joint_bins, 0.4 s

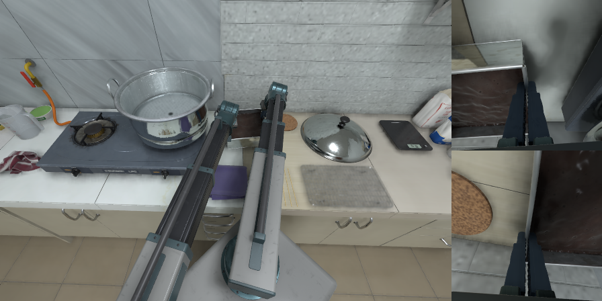R joints 57 116 116 10 -67 -23, 475 -762 69, 35 -24 -90, 59 81 1, 3. L joints -59 171 172 -9 -67 24, 515 -526 68, 33 -25 -91, 59 81 -1, 3. Torso joints 596. Camera 18 -56 743, 47 -44 -76, -69 -73 0

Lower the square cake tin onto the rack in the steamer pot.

128 128 128 130 127 127 0 129 127 127 131 129 127 0 138
